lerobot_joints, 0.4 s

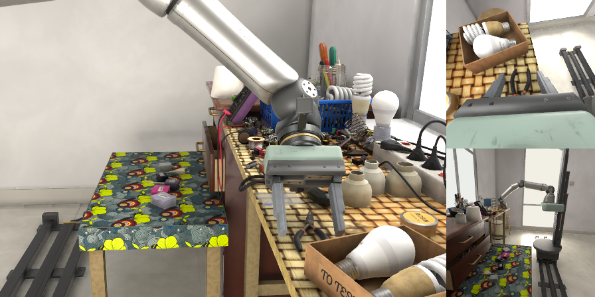R joints -2 74 -8 57 -49 63 -58, 701 -196 725, -5 -76 -64, -100 7 0, 68. Torso joints 457. Base. Camera 519 -774 1005, 10 96 -28, 100 -10 1
{"j1.pos": -1.5, "j2.pos": 74.3, "j3.pos": -7.8, "j4.pos": 56.8, "j5.pos": -49.1, "j6.pos": 63.2, "j7.pos": -58.1, "grip.pos": 62, "t1.pos": 457.5, "forward.pos": 0.0, "left.pos": 0.0, "turn_left.pos": 0.0}

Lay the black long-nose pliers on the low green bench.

{"j1.pos": -1.3, "j2.pos": 75.1, "j3.pos": -7.9, "j4.pos": 56.3, "j5.pos": -49.2, "j6.pos": 62.8, "j7.pos": -58.0, "grip.pos": 62, "t1.pos": 457.5, "forward.pos": 0.0, "left.pos": 0.0, "turn_left.pos": 0.0}
